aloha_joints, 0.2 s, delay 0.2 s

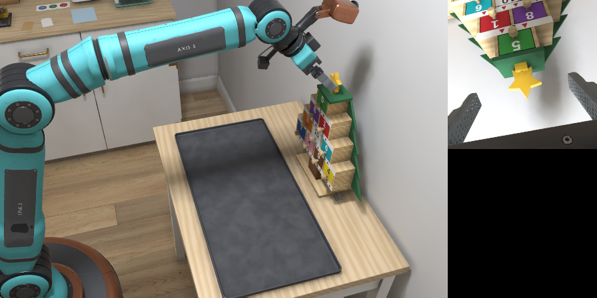R joints -7 11 74 -1 53 2, 904 93 378, 66 6 -75, -9 100 0, 110. Camera 487 -849 1050, 13 72 -68, 98 -18 -1
[-0.115, 0.185, 1.299, -0.024, 0.926, 0.030, 1.00]

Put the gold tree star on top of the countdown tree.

[-0.119, 0.020, 1.468, -0.028, 0.925, 0.035, 1.00]
